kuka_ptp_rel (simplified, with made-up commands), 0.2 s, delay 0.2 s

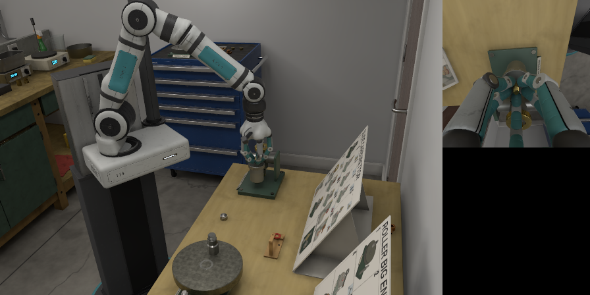R joints -54 17 115 0 47 -104, 336 379 132, 0 0 -100, -93 37 0, 17, tips 0 -16 147, 15 -5 146, 10 14 146, -9 13 147, -15 -5 147. Torso joints 675. Base. Camera 1330 -375 831, -75 47 -46, 56 83 -7

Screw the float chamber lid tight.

GRIP(8.7)
SET_thumb({thumb_x 0.0, thumb_y 4.2, thumb_z 0.0})
SET_index({index_x -3.8, index_y 2.0, index_z 0.0})
SET_middle({middle_x -2.4, middle_y -3.3, middle_z 0.0})
SET_ring({ring_x 3.4, ring_y -4.4, ring_z 0.9})
SET_little({little_x 3.8, little_y 1.3, little_z -0.2})
